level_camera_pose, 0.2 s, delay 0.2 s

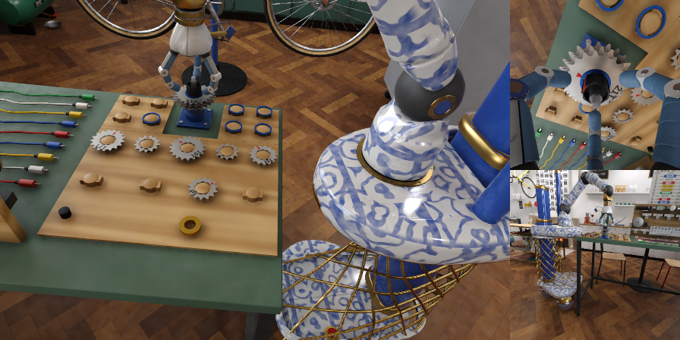R -110 442 708, 0 100 -1, -6 -1 -100, 63, tips 0 -39 139, 34 20 139, -34 19 139. Base. Camera 1401, 5 71 70, 100 -8 0
R472611427500600499494499400063t500500500i500500500m500500500 B500500500

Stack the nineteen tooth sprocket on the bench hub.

R472611427500600499494499400142t500457508i537521508m463522508
